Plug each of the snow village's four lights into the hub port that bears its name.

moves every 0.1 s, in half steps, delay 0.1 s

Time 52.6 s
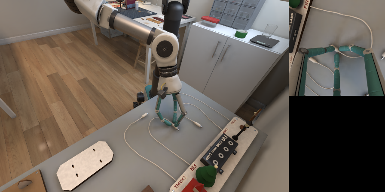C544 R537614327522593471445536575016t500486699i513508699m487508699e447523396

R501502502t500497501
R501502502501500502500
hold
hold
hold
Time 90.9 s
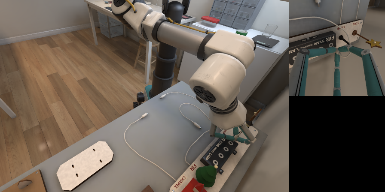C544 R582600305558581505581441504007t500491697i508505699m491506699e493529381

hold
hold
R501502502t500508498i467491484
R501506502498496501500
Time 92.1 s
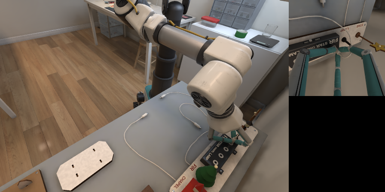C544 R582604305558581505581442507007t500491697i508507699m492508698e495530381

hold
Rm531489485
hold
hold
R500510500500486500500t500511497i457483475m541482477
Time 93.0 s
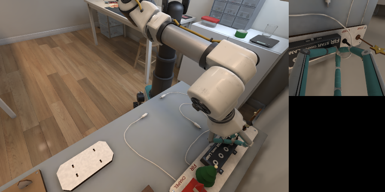C544 R581605304558581511579441515006t500492697i507508698m493508698e501526378

R501508508499518503500i458481474m542480475
R501506513499540503500t500523490i469474481m530474481
R501506514500552500500
R501508514500554500500
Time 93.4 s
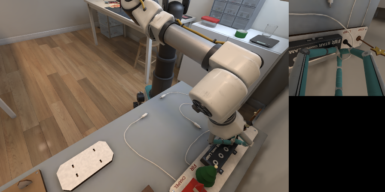C544 R581605304557582509580442514007t500492697i504509698m496511698e500527379

R502508512501546497500
R503508507501520497500
R503508503502494499500
R504508499500476500500
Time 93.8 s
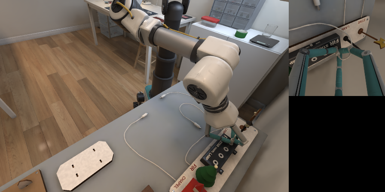C544 R581605305558581495581442494006t500493696i505508698m497511698e490535385

R504508499500468500500
R504508499500474500500
hold
hold
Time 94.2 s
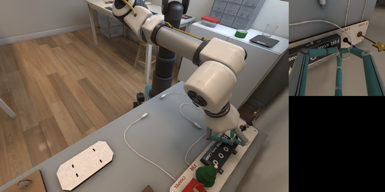C544 R581605305559581503581441505006t500492696i505508698m497511698e494531382

hold
hold
hold
R509506507495500515500
R512504508491500527500
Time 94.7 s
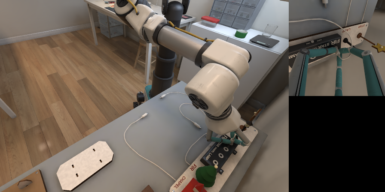C544 R581605304558581505581441508006t500492696i505508698m497511698e496530381

R517502511485500540500e516488492
R519502510486500542500
R516506509489500532500
R511510506
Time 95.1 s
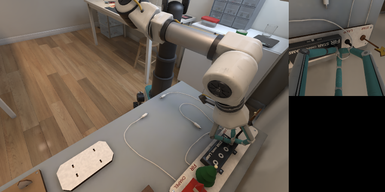C544 R581605305544590500589456511005t500492696i505508698m497510698e497528380

hold
R501514504
hold
hold
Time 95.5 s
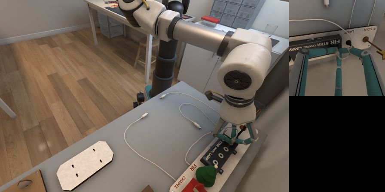C544 R582605305537593497592463512005t500492696i505507698m497510698e499527379

hold
R501514504
R501516504
R502516506
R502518506
hold
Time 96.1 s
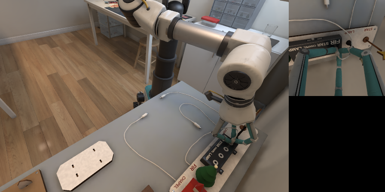C544 R582606305537593497592463512005t500492696i505507698m497510698e499527379

hold
hold
R501506504
R501504504
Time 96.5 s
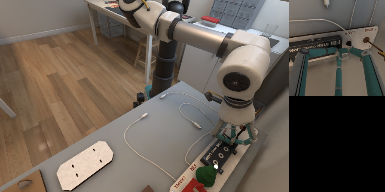C544 R582606305537593497592463512005t500492696i504507698m497510698e499528380

R501500504
R501496502i469477481m530476481
Rt500516494i478483488m521482488
Rt500501500i496493497m503492497
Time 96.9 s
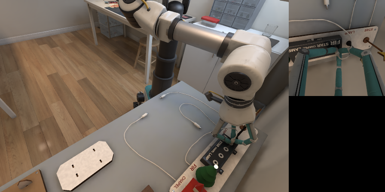C544 R582606305537593497592464512005t500491696i505507698m497510698e499528380

Rt500492502i510501501m490500501
Rt500491503i512503502m488501502
Rt500492503i512504502m487500502
Rt500493502i504502501m494500501
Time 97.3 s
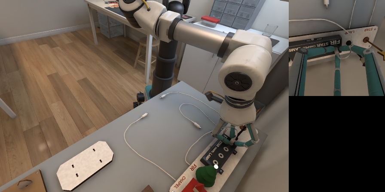C544 R582606305537593497592464512019t500486698i515508699m486510699e499528379

Rt500493502m499500500
Rt500493502i499500500
Rt500493502
Rt500492502m501500500
hold
Rt500492502
Rt500491502
R497498503
R494492502
R486482503t500492502
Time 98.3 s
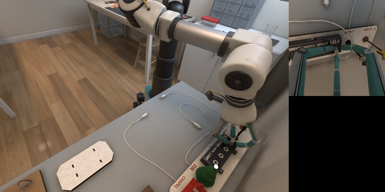C544 R582605305537593497592463512024t500482699i516509700m484510700e499527379

R479470506
R468458512
R461448522500502500500t500501499i503502500m497502500
R455448533503510501500i504502500m496502500
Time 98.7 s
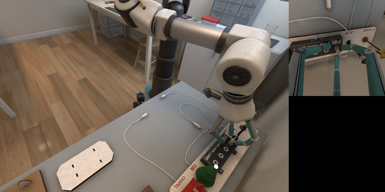C544 R579602305537593497592464512029t500474701i516509700m484510700e495527379

R453454540506520500500
R461466543513540499500t500501499
R468478540519558499500
R479488534525576499500
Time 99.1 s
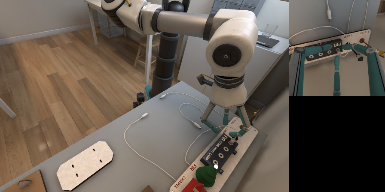C544 R572595310537593496593464502034t500476700i520511700m480512700e484529382

R485494527527586498500
R490498523529594497500
R492500523529596497500
R492502523531598497500
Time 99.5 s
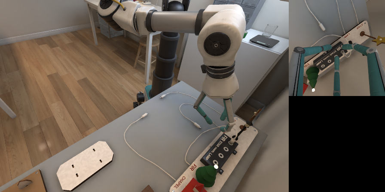C544 R569594315535593493584465458033t500477699i520511700m480512700e481534387

R491502521528598495500
R490504523528600494500e507536534
R490504523528600494500
R492504523527600492500
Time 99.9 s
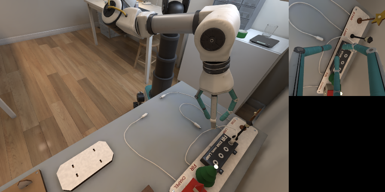C544 R567595318533594490549474417033t500477699i520511700m480512700e482540392

R491504521527600492500
R491506521526598490500
R491508521526598490500
R491508521525600488500
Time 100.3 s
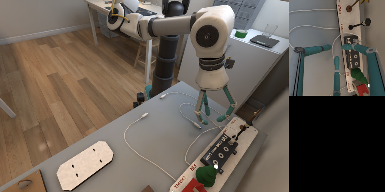C544 R565596320531594487497487401033t500477699i520511700m480512700e485546399

R493508520524600489500
R491510521523600487500
R493510520523600487500
R493512520522600485500
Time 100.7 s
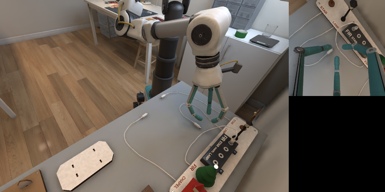C544 R563597323529594483446502416033t500477699i520511700m480512700e490553407

R493512520522600485500e551530553
R492512518522598485500
R492512518521598483500
R493514516521598481500
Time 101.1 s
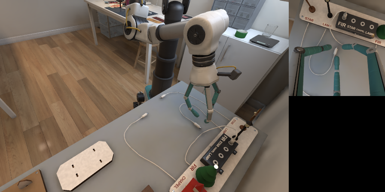C544 R562599326527594480411517457033t500477699i520511700m480512700e498558416

R494516517521600481500
R495516515521600481500e568514553
R495518515520598479500e569510550
R497520514518596480500e568506549
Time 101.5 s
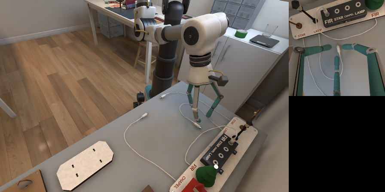C544 R560602327526594476405529511033t500477699i520511700m480512700e509561425

R498522511516592481500e570502548
R498524511515582483500e561500541
R499524509511566485500
R498522507507546491500
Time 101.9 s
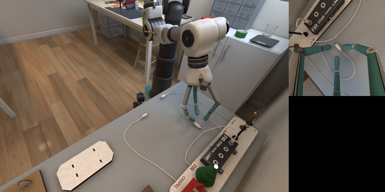C544 R560605329524593473426535558033t500477699i520511700m480512700e520562433

R500516504504528494500
R500510504
hold
hold
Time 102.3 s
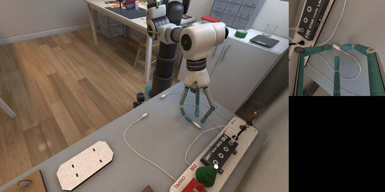C544 R559608329522593472442536573033t500477699i520511700m480512700e524562436

hold
hold
R502506499500496500500t500504500i495498500m505497500
R502516499500494500500
R502520499t500504500i496497500m505497500
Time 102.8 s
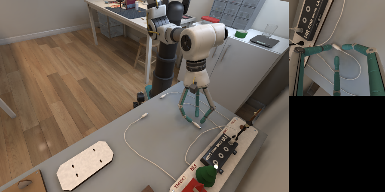C544 R559609329522593472442536573031t500478699i519511700m481511700e524562437

R500522500t500501500i498499499m502499499
R501516502t500507498i491495497m509495497
R501514502t500502500i499499500m501500500
R501512502t500504499i496497499m505497499
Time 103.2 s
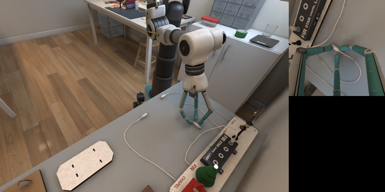C544 R559613329523593473440536572018t500483699i513508698m488507698e523562437

R503510501t500499501i503502501m496502501
R504506499t500499501i502502501
R506502498m496502501
R507502495
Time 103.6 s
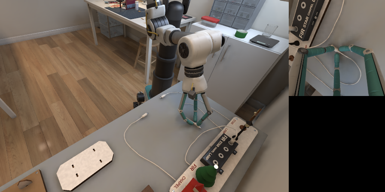C544 R559614329523593472440536572016t500485699i512507699m488507699e523562437

R509502495t500499501
R509502495
R509502495t500499501
hold
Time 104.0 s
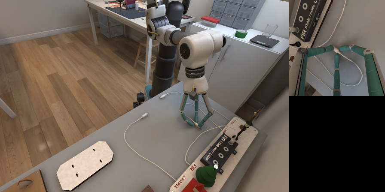C544 R560614328523593472440536572019t500484700i513508699m486508699e524562436

hold
hold
Rt500501500i498499500m502499500
Ri496497500m504498500
hold
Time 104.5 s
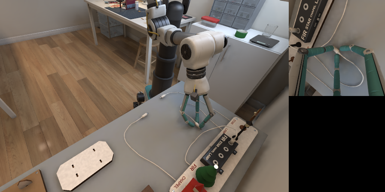C544 R561614327523593472440536572018t500484700i513508699m487508699e524562435

Ri496497500m504498500
Ri501500500m504498500
Rt500504498i496498498m504498498
Rt500509497i490495496m508495496
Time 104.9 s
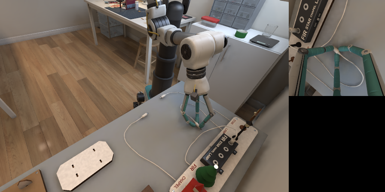C544 R561614327523593472440536572014t500484700i511506700m490506700e524562435

R503492501i489494496
R501484504t500508498i489494496m509495497
R501468504t500509498i489493496m511494496e497498493
R501458502t500509497i487493495m513494495
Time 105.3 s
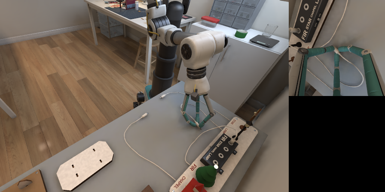C544 R561614327523593473440536572010t500486699i509505699m490505699e524561435

R503464501t500508497i485492494m515493494
R503476501t500509497i484492493m516493493
Rt500509497i482491492m518492492
Rt500510497i481491492m519492492
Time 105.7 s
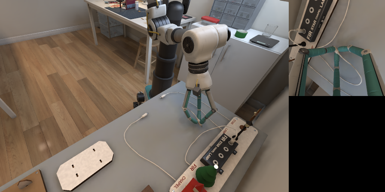C544 R561609327523593473440536572008t500489698i509505699m491504699e524561434

Rt500511496i479490491m520491491
Rt500512496i478490490m522491491
R501498502498498501500t500513495i476489489m523490489
R500496500497492503500t500513495i475488488m525489488
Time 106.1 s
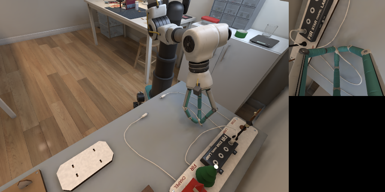C544 R561608327523593473440536572007t500489698i509505699m491505699e524561434

R501490497495484508500t500514495i474488488m526489488
R503482490489470517500t500515495i472487487m528488487
R504472483484454525500i471487486
R504466477479436534500
